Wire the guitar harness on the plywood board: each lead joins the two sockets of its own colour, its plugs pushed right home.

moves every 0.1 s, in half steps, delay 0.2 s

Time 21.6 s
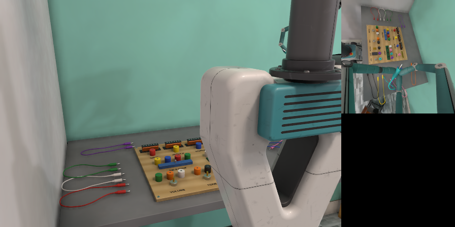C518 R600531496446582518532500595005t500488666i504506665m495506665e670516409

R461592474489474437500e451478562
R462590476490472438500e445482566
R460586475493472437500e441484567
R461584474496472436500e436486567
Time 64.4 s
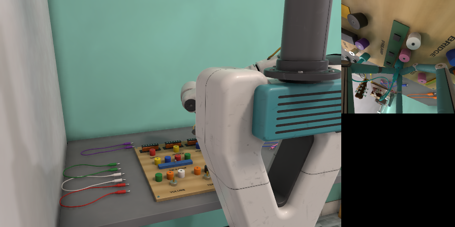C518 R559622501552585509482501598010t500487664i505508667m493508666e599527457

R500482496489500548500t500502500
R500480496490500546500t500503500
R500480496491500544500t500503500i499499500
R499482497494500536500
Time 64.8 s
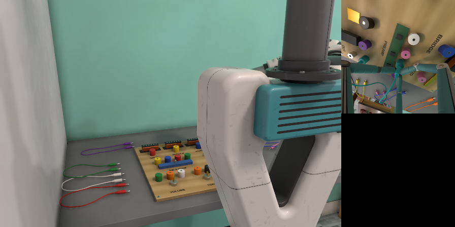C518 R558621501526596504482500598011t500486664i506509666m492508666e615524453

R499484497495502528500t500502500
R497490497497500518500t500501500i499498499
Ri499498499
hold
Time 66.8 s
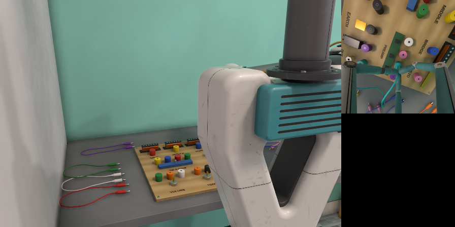C518 R556617500500600500482500598002t500494665i507504666m493504667e629526448

R500514489
R500518489
R502522490
R502526490
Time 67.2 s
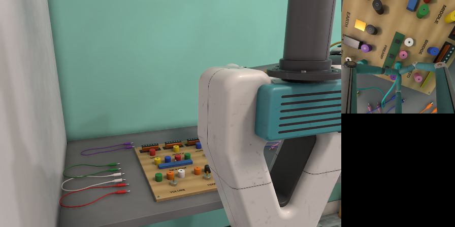C518 R556618500500600500482500598002t500495664i507505665m493505666e629526448

R502528490
hold
hold
hold
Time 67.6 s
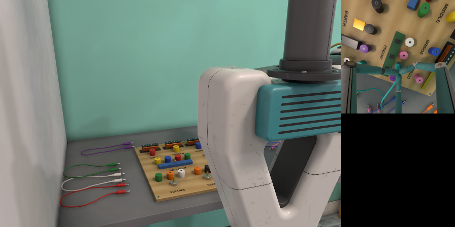C518 R556619500500600501482499598002t500495664i507505665m493505666e629527448

hold
R501514492t500519487i474484482m526484481
R501508492t500507494i487492492m513491491
R501504492t500492501i503501500m497501499
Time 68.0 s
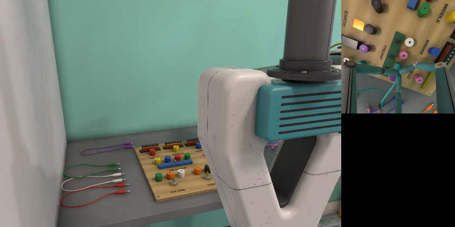C518 R556619500500600501482499598002t500495664i507505665m493505666e629527448

R501498492t500487503i509504503m491504502
R501482492t500486504i511505504m489505503e503490499
R500458494t500492503i511505505m490505504e509478495
R502424494500492500500t500499501i504502501m497501501e512462492
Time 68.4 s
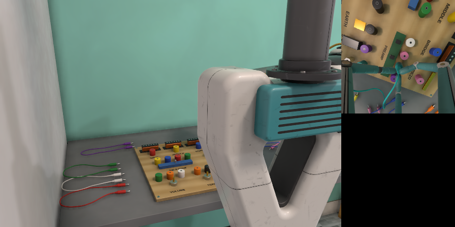C518 R556620499500600499482501598015t500485666i511507665m488507666e629527448

R506402490500480500500t500501500i499500500
R516412481500458500500i498499499m501499499
R526440472500440500500
R535468467500426500500m501500500
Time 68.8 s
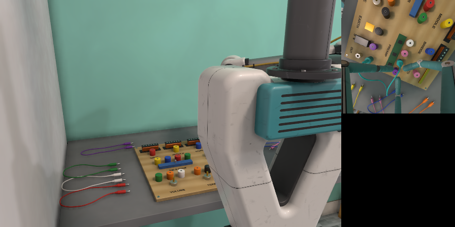C518 R557607498500600500476500597026t500481668i517510668m483510668e631522447

R537482467500420500500
R538488466500418500500
R538492466498418499500e541498473
R538494466498418499500
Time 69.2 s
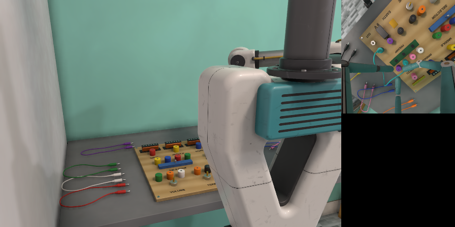C518 R561602494500600500443500582025t500481668i517509667m484509668e638520443

R536494465500418500500
R536494465500418500500
R536496465500418500500
R536496465500418500500
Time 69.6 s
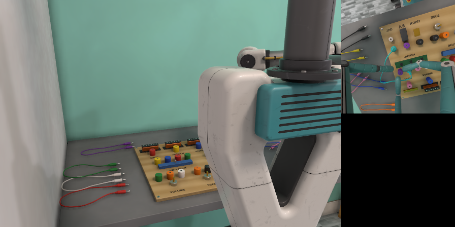C518 R569601488500600500409500541025t500481668i517509667m484509668e644520438

R537498467500418500500
R538498466500418500500e534502469
R538498466499418497500
R536498465498418499500
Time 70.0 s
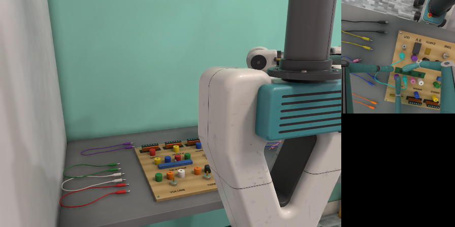C518 R575601482500600500400500494025t500481668i517509667m484509668e651521433

R538500466500418500500
R536500465500418500500
R536500465500418500500
R536500465500418500500
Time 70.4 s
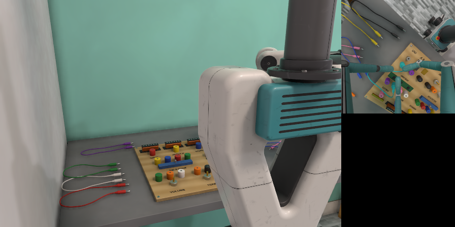C518 R582601477500600500414500448025t500481668i517509667m484509668e657522427

R538500466500418500500
R538502466500418500500
R538502466500418500500
R536504465498418499500
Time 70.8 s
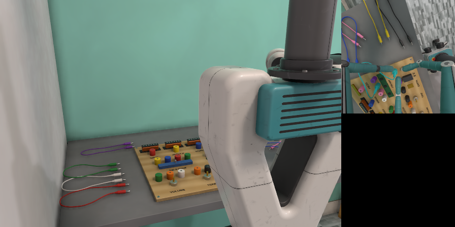C518 R587602472500600500443500418025t500481668i517509667m484509668e663524420

R536504465498418499500
R536506465500418500500
R537506467500418500500
R538510466500418500500
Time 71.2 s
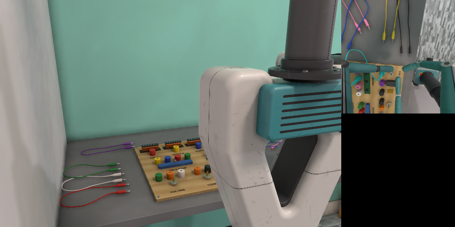C518 R594602466500600499488499401025t500481668i517509667m484509668e668526413

R537512467500418500500
R535520467500418500500
R533530466500422500500
R527552470500436500500
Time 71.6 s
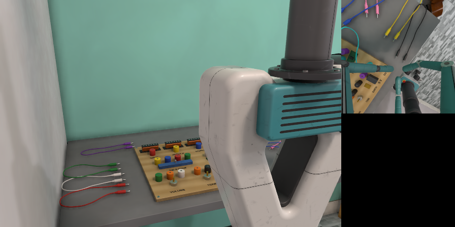C518 R601605460500600500540500409025t500481668i517509667m484509668e673527405

R520570478500454500500
R511568489500474500500
R505554493
R501530498
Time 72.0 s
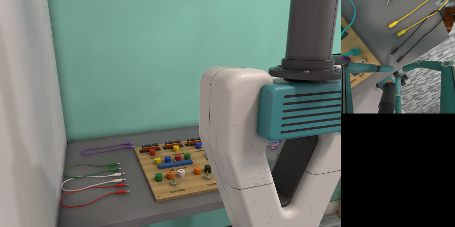C518 R606614456500600499570500428025t500481668i517509667m484509668e676529399

hold
hold
hold
hold
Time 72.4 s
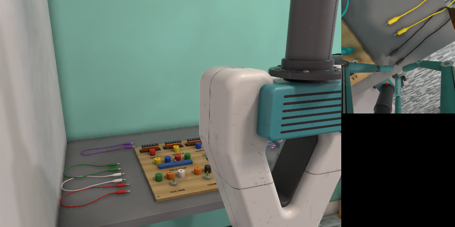C518 R606620456500600499572499431025t500481668i517509667m484509668e676530399

R501504498500508500500
R503510499500518500500
R506522500500530500500
R508528501501540498500
R508538501501542498500
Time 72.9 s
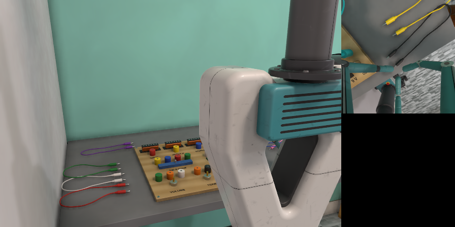C518 R607621456500600499568499426025t500481668i517509667m484509668e676530399

R506542500500536500500
R504544500502524501500
R501540498
R499530497
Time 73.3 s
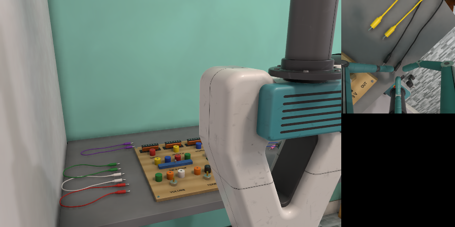C518 R608628457500600499549499413025t500481668i517509667m484509668e675531400

R499520497
R498510499
hold
hold
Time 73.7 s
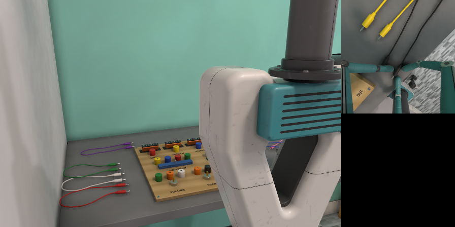C518 R608633457500600500547500412025t500481668i517509667m484509668e675532400

hold
R501500498t500505500i496498500m504497500
R503502499
Rt500505500i496498500m505497500
Rt500501501i496498500m505498500
Rt500502499i497498498m503498498
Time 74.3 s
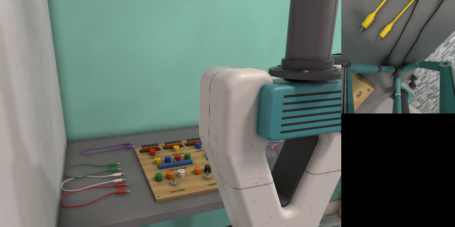C518 R608634457500600500547500412018t500485667i514508667m487507668e675532401

Rt500508495i491494494m509494494
Rt500514491i486491490m514491489
Rt500515491i486490491m514490490
Rt500515492i487490492m513490491
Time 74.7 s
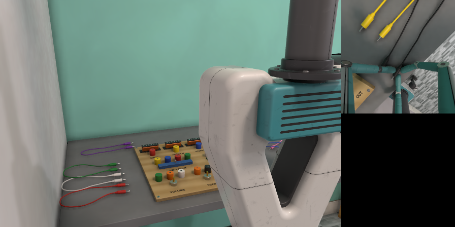C518 R609634457500600500547500412011t500487666i510506666m491506666e675532401

hold
hold
Ri489489491
hold
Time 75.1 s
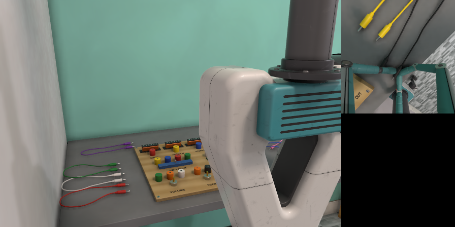C518 R609634457500600500547500412005t500489664i504507664m495506665e675532401

hold
hold
R499486497
R499470497
R499442497
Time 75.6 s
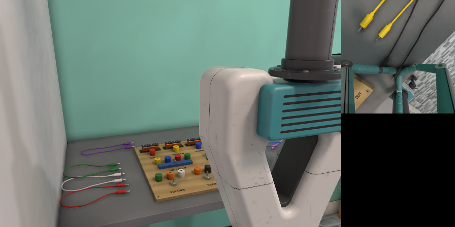C518 R609634457500600500547500412005t500489664i504507665m495506665e675532401

R497416497
R496384500
R489364500500500496500
R465366505505498487500
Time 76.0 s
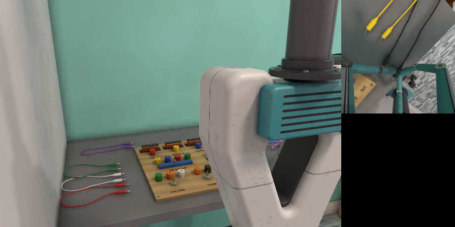C518 R609628457500600500547500412005t500489664i504507665m495506665e676531399

R435384512512496475500
R407416521519496464500e435484625
R393442526523496460500
R384464526524496456500
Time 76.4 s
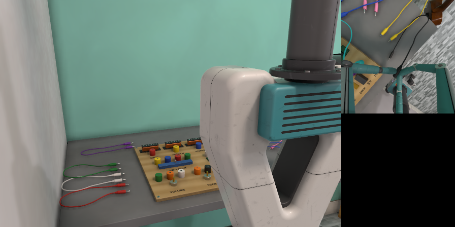C518 R605605458506600503547500412005t500489664i504507665m495507665e674528402

R381478528525494454500e353484661
R377488526527494455500e327468650
R377494528527494455500e309444632
R377500526529494456500e290420609
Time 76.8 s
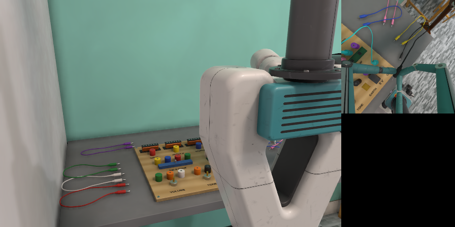C518 R588597464530594516550499413005t500489664i504507665m495507665e654526430

R382510526528494457500
R391536523526494461500
R409564517522496468500
R442590511515496480500e334466517
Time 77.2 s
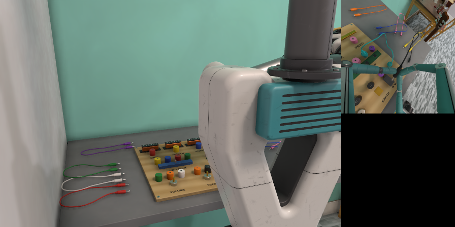C518 R569597470552579531552499415005t500489664i504507665m495507665e619515451

R473600504508498490500e381468506
R495580502e433482501
R501560496e481524503
R503534497e501518503
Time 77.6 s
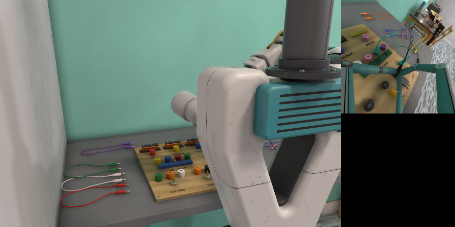C518 R558609474563567540554499416005t500489664i504507665m495507665e590513456

Re504512501
hold
hold
hold
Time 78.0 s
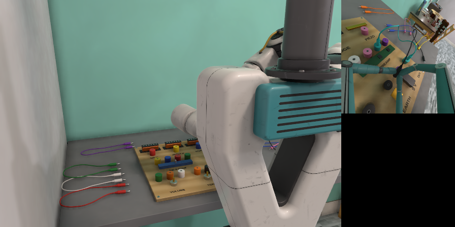C518 R558617474563567540554500416005t500489664i504507665m495507665e587516457

hold
hold
hold
R493504497501500498500
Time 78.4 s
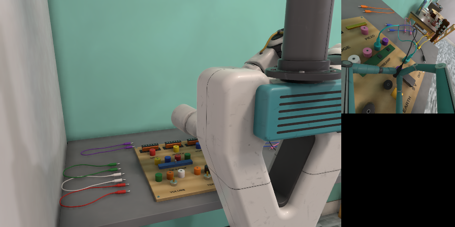C518 R558617474563567540554499416005t500489664i504507665m495507665e587516457

R486508497
R484512496
R487510495
R492508493
R492506493
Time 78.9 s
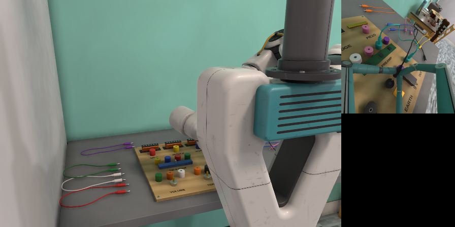C518 R557619474563566540554499416005t500489664i504507665m495507665e585518457

R492506493
R491506494
R493502495
R492500493499500502500
